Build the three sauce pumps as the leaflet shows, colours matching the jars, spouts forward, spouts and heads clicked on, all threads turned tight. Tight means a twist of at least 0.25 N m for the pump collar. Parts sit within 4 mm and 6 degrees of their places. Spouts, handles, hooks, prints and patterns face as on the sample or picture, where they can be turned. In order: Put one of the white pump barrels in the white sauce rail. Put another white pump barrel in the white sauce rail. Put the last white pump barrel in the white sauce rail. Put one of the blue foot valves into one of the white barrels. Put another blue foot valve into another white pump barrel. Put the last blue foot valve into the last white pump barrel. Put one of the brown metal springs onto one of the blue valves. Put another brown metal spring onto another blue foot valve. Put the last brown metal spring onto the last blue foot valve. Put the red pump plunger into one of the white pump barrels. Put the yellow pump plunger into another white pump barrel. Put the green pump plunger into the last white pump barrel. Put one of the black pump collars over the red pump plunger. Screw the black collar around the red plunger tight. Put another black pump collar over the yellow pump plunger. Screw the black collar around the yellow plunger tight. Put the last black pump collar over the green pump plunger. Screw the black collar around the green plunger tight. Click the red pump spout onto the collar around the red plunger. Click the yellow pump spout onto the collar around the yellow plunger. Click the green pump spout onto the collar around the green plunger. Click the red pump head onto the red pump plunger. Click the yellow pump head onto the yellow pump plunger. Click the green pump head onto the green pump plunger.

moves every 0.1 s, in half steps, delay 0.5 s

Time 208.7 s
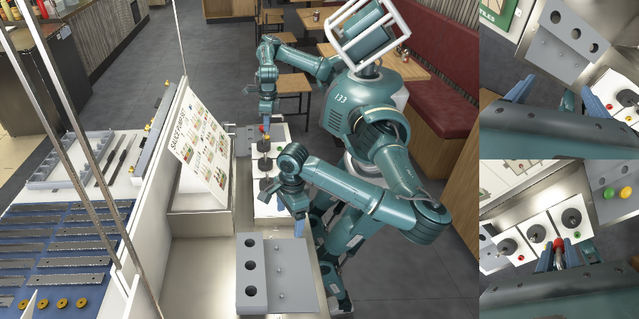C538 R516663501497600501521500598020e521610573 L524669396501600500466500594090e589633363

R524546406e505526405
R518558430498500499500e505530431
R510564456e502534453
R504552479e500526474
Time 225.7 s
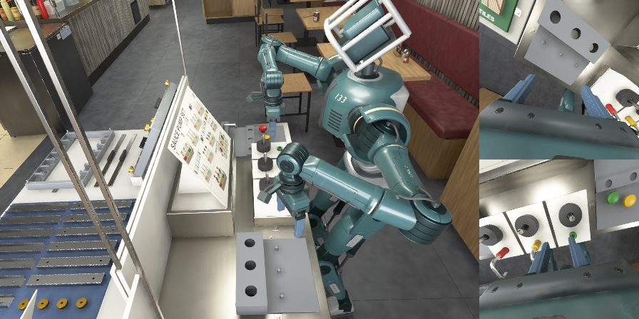C538 R518670514498600500502500600036e526613589 L524669396501600501466500594090e589633363

R460522601502504501500e553524554
R459526598
R451528595501502503500
R443528589501504503500
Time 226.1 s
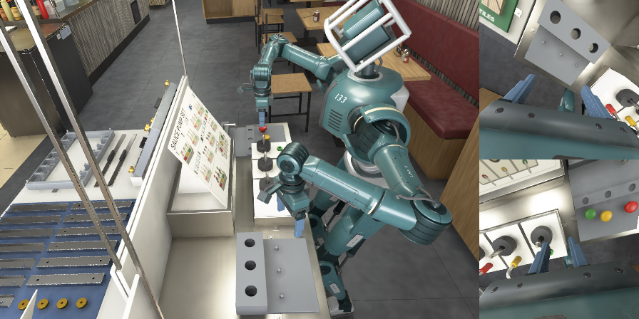C538 R510672534497600500504500600036e534617603 L524669396500600501466500594090e589633363

R433530580
R423530573501502503500
R414532565501504503500e480506487
R409532557
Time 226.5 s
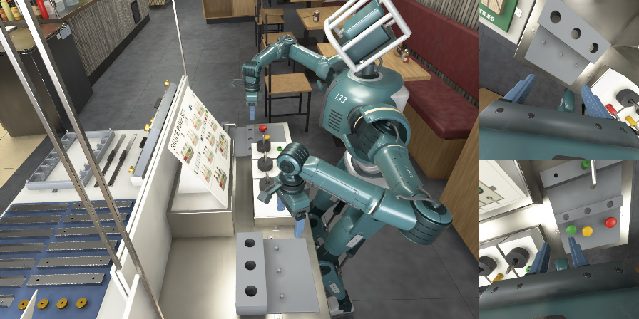C538 R499678558496600500506500600036e548624618 L524669396501600501466500594090e589633363

R415536545501502503500
R433546532501502503500
R456546519
R478536507
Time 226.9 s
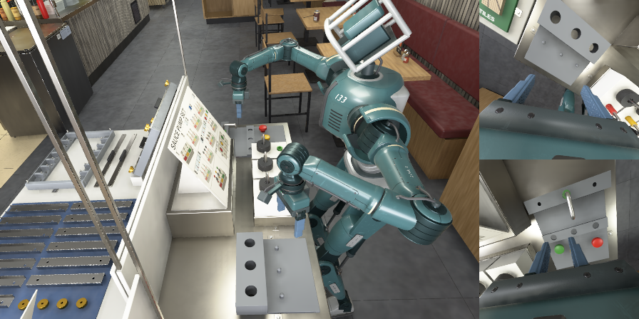C538 R483685575495600501509500600036e547627618 L524669396500600500466500594090e589634363

R493522500
R498510499
R498502499500502500500
R498500499
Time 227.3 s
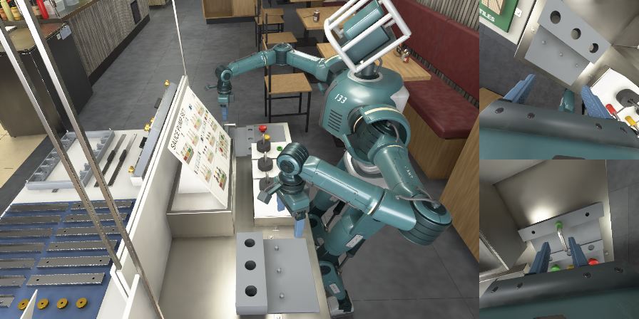C538 R470692583495600501510500599036e541629613 L524669396500600500466500594090e589634363

hold
R501500498
hold
hold
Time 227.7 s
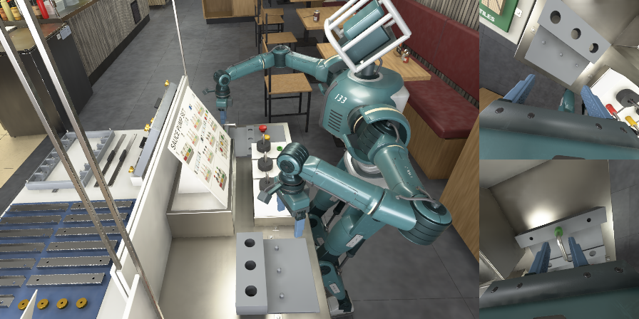C538 R468697583494600501510500599036e540632612 L524669396500600501466500594090e589634363

hold
R500514500
R500528500
R497544501
R497554501
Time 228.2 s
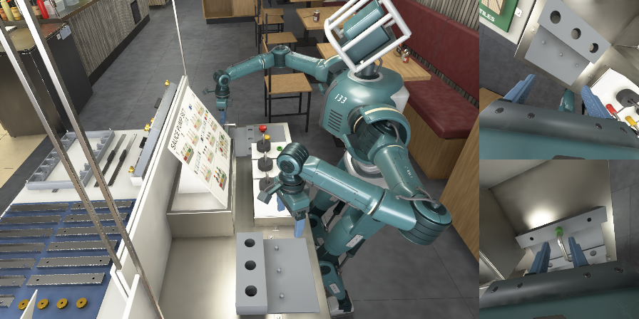C538 R468697583495600501511500599036e539632612 L524669396501600501466500594090e589634363

R498554499e494516494
R497546501e493512493
R497536501
R498530499
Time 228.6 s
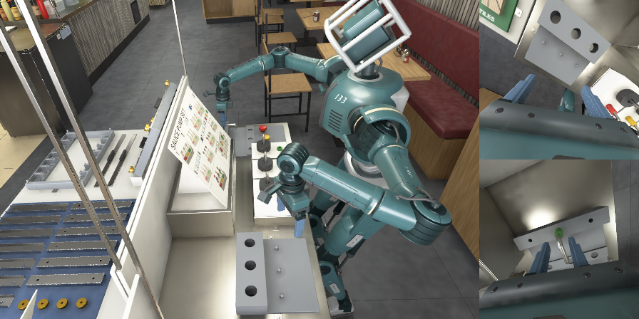C538 R468702583495600501511499599036e539634611 L524669396501600501466500594090e589634363

R498518499
R500510500
hold
R500502500
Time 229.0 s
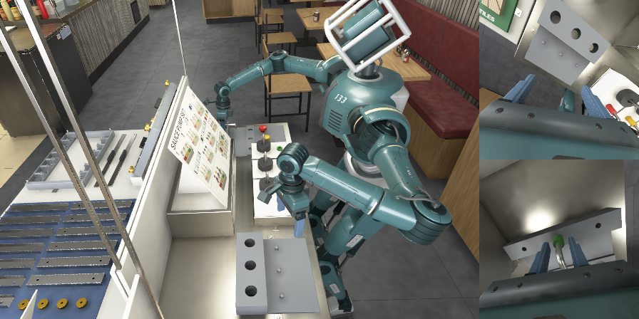C538 R467711583495600501511499599036e538637610 L524669396501600500466500594090e589634363

R500500500500500500464
hold
R500500500
hold
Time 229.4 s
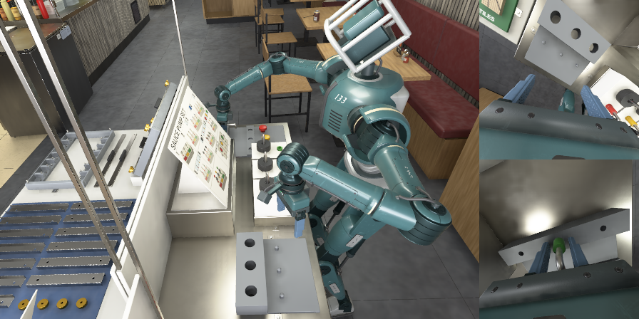C538 R467715583495600501511499599036e537639609 L524669396501600501466500594090e589634363

hold
hold
R500498500
R500484500
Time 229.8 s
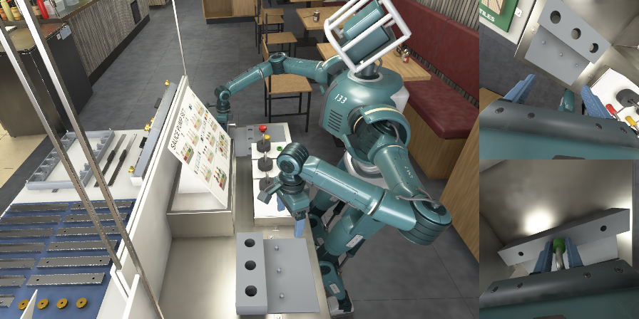C538 R467715583495600501511499599022e537639609 L524669396501600501466500594090e589634363

R503466499
R508442498
R519426493
R543430478
R566444465e538468530
R579456454
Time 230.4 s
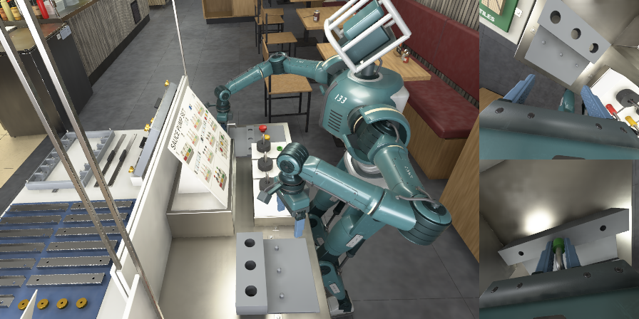C538 R467713583495600501511499599020e538638610 L524669396501600500466500594090e588634363

R583460447499500497500
R582460441
R580460438501500496500
R575460430
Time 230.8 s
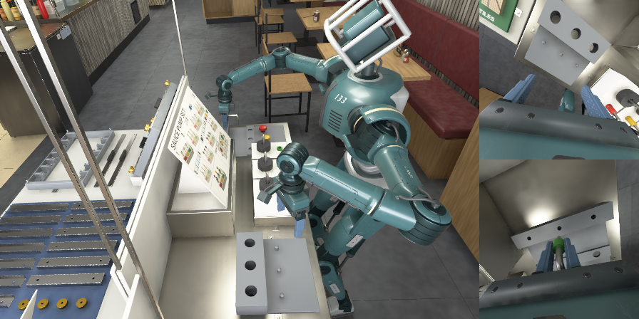C538 R474699580494600501511500599020e544631615 L524669396501600501466500594090e588634363

R570460427
R566462422499500497500e481474485
R561462418
R556462415499500497500
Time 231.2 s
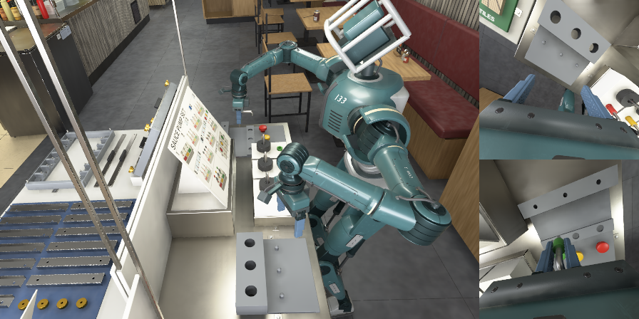C538 R489691570494600501511500599020e549629619 L524669396501600501466500594090e588634363

R554462416
R553460413498500496500
R552462414
R551466419e458458436
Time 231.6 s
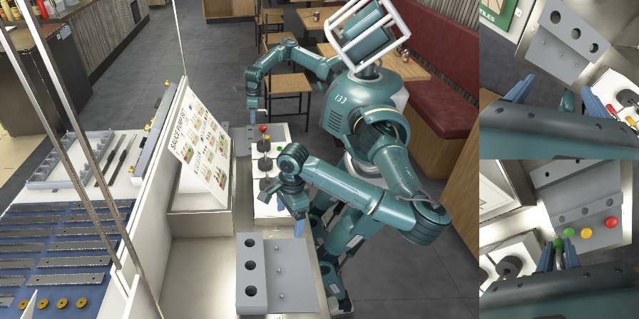C538 R507681552496600501511499599020e545623616 L524669396500600500466500594090e589633363

R547474426
R536502442499500497500
R524536461
R512560482
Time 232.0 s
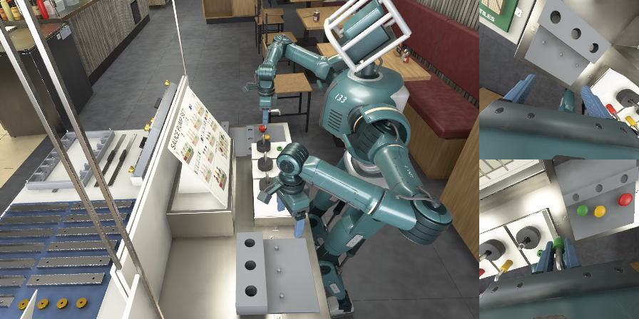C538 R517674536497600501511500599020e538619608 L524669396501600500466500594090e589633363

R504566493
R501552498498500499500
R500532500
R499514502
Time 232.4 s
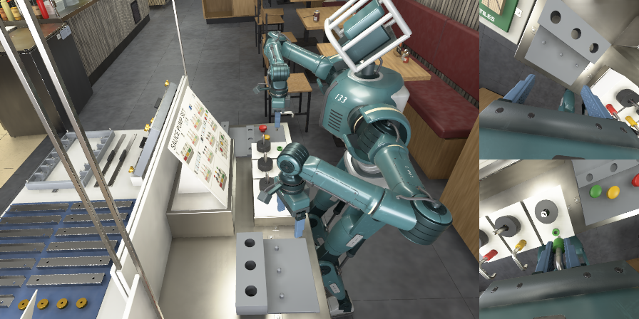C538 R527669520498600501511500599020e530612595 L524669396500600500466500594090e589633363

hold
hold
R500500500
hold
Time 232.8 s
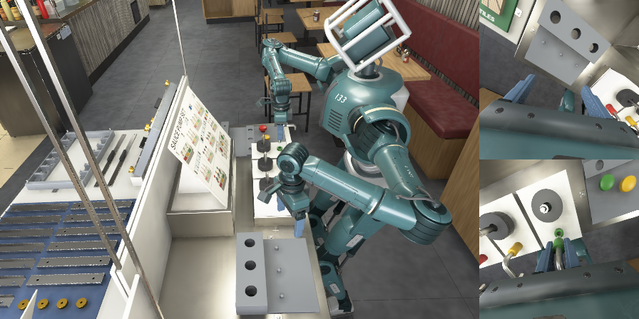C538 R529682518499600500511500599020e526618592 L524669396501600500466500594090e589633363

hold
R500510500
R501520498
R501524498
R500526500
R500528500
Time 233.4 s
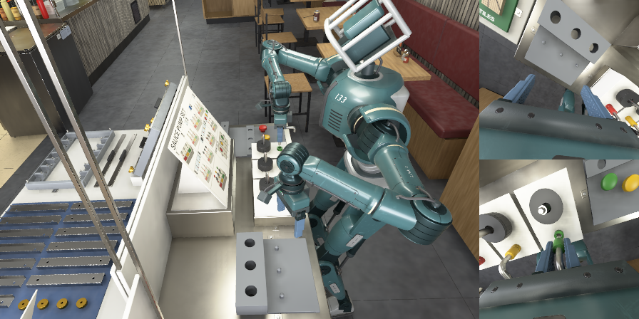C538 R529684518499600500511500599020e526619592 L524669396501600501466500594090e589633363

R500528500
R500526500
R500522500
R500522500
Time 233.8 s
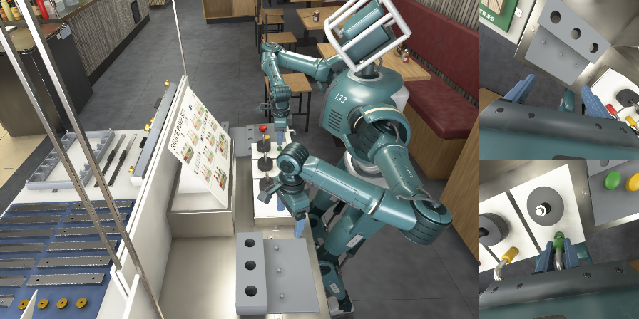C538 R529688518499600500511500599020e525621592 L524669396501600501466500594090e589633363

R500528500
R500530500
hold
hold
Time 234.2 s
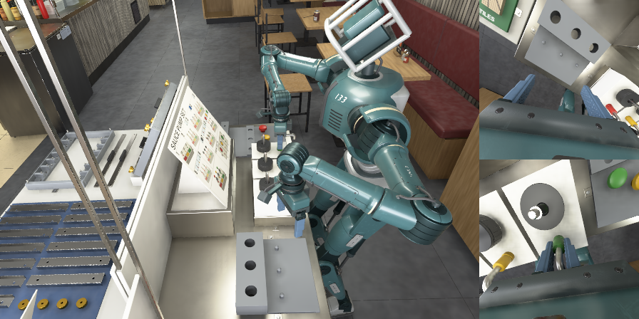C538 R529693518499600500511500599020e525624592 L524669396500600501466500594090e589633363

R500520500
R500512500
R500504500e500494500
R500498500
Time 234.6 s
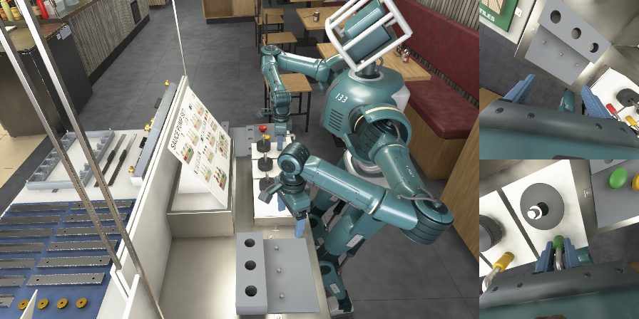C538 R529693518498600500511500599020e525625592 L525669396500600500466500594090e589633363

R500496500
hold
hold
R500496500499498497516
hold
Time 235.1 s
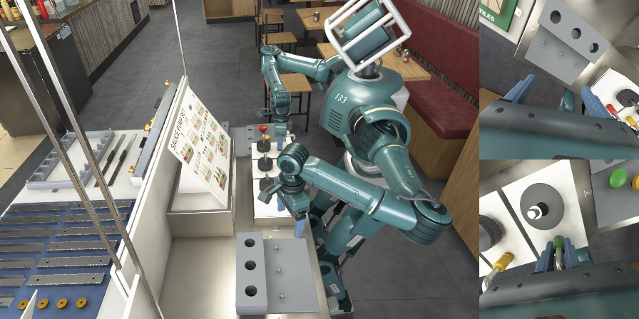C538 R529693518498600500511500599020e525624591 L524669396501600501466500594090e589633363

hold
R500500500500500500500
hold
hold
R500492500
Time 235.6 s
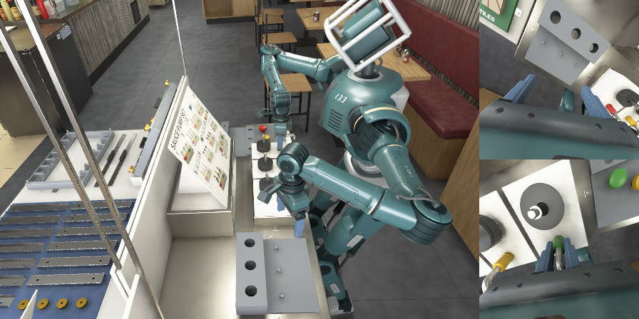C538 R529693518499600500511500599026e525623592 L524669396500600501466500594090e589633363

R500476500
R500450500
R499422502
R499404502
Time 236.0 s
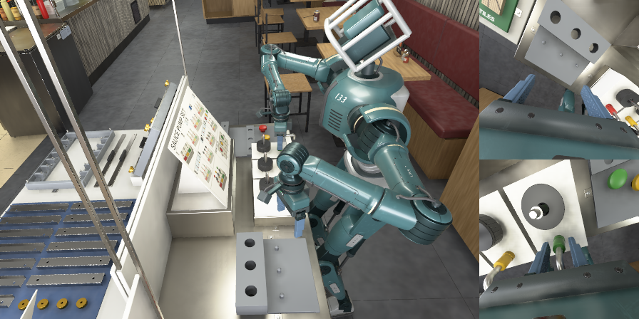C538 R529692518499600500511500599036e525623592 L524669396501600500466500594090e589633363

R501404503
R500424514501502498519
R495456533501504498500
R490492558500506500500e540502553
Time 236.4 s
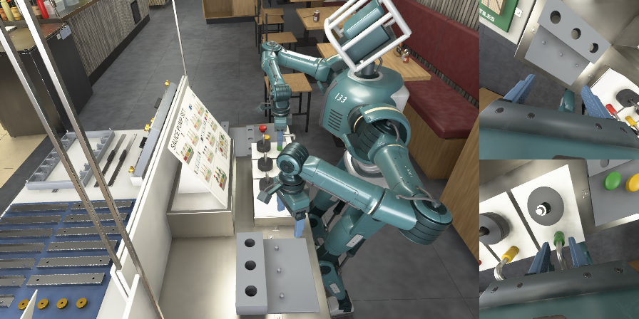C538 R529682518499600500511501599036e527618593 L524669396501600501466500594090e589633363

R490526580500508500500
R488544590502510501500
R488550595502510501500
R488550595500510500500
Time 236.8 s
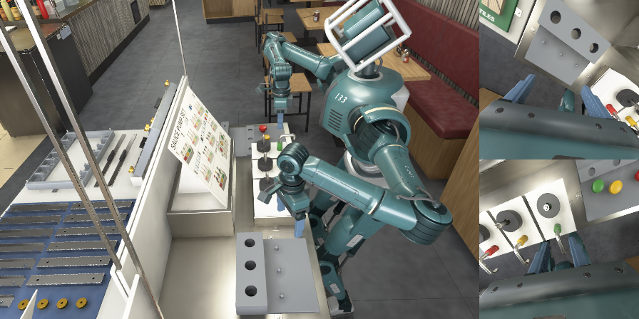C538 R529666520499600500512500599042e529612595 L524669396501600501466500594090e589633363

R488552598501510498500
R488550595501510498500
R486550597502510501500
R486550597502510501500
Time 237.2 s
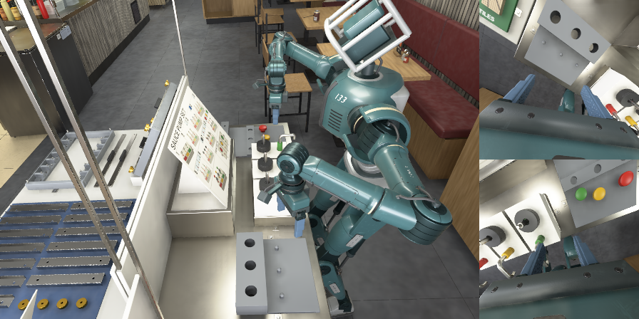C538 R526672537499600500518500598055e540616609 L524669396501600501466500594090e589633363

R486548594500510500500
R486550594500510500500
R488550595502510501500
R488550595502512501500
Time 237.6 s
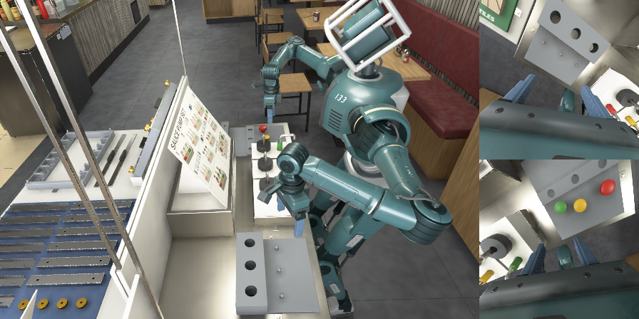C538 R523684561500600500526500596055e561628626 L524669396501600501466500594090e589633363

R486552594502514501500
R486556582500512500500
R491560561500508500500
R495552540
